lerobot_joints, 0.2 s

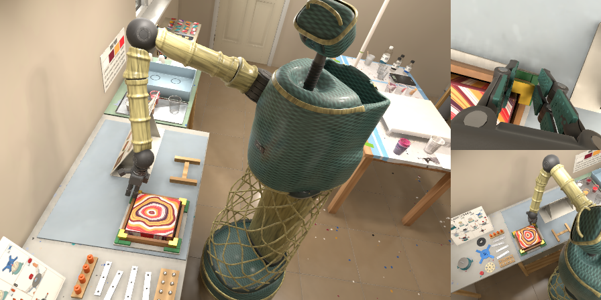R joints 115 25 17 117 63 33 -46, 634 -265 879, 19 -13 -97, -56 -83 0, 35. Torso joints 821. Base. Camera 890 648 2067, -46 -57 -68, -85 50 16
{"j1.pos": 115.2, "j2.pos": 24.7, "j3.pos": 16.6, "j4.pos": 117.4, "j5.pos": 62.7, "j6.pos": 32.9, "j7.pos": -46.4, "grip.pos": 31, "t1.pos": 820.8, "forward.pos": 0.0, "left.pos": 0.0, "turn_left.pos": 0.0}

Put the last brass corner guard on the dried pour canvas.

{"j1.pos": 115.1, "j2.pos": 24.5, "j3.pos": 16.6, "j4.pos": 117.4, "j5.pos": 62.9, "j6.pos": 33.0, "j7.pos": -46.5, "grip.pos": 40, "t1.pos": 820.8, "forward.pos": -0.1, "left.pos": 0.0, "turn_left.pos": 0.0}
